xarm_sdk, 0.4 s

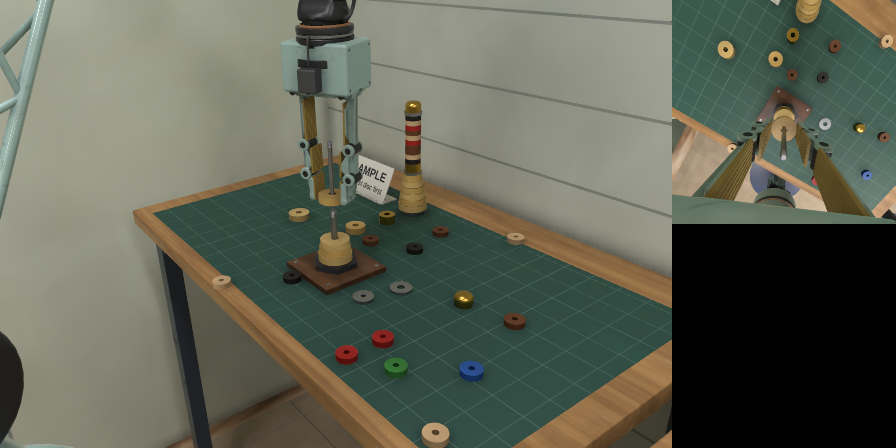R 314 -615 961, 0 1 -100, -91 -42 0, 46. Camera -501 -74 1343, 75 -50 -42, -57 -82 -4
arm.set_servo_cartesian([314.1, -615.1, 961.5, -180.0, 0.5, -65.4])
arm.set_gripper_position(223)

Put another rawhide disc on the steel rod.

arm.set_servo_cartesian([313.8, -614.9, 927.5, -180.0, 0.0, -65.4])
arm.set_gripper_position(163)
